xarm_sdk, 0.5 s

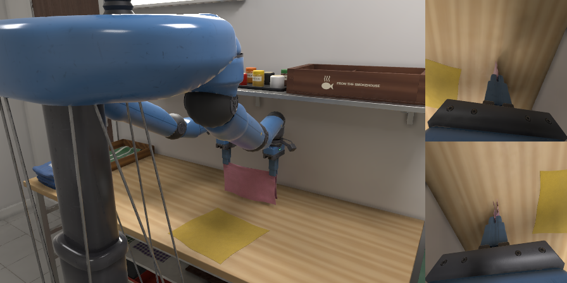R 705 -73 161, 0 0 -100, -100 5 0, 2. L 711 165 160, 0 1 -100, 100 -7 0, 2. Base. Camera -518 -654 724, 77 56 -30, 58 -81 -2
right.set_servo_cartesian([705.0, -72.9, 160.9, -179.9, -0.1, -92.7])
right.set_gripper_position(22)
left.set_servo_cartesian([711.0, 165.3, 160.2, -179.9, -0.3, 86.2])
left.set_gripper_position(21)
base.move(0.0, 0.0, 0.0)

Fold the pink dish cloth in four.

right.set_servo_cartesian([705.1, -73.0, 161.0, -179.9, -0.1, -92.8])
right.set_gripper_position(13)
left.set_servo_cartesian([711.1, 165.3, 160.3, -179.9, -0.4, 86.2])
left.set_gripper_position(8)
base.move(-2.2, 13.6, 0.1)
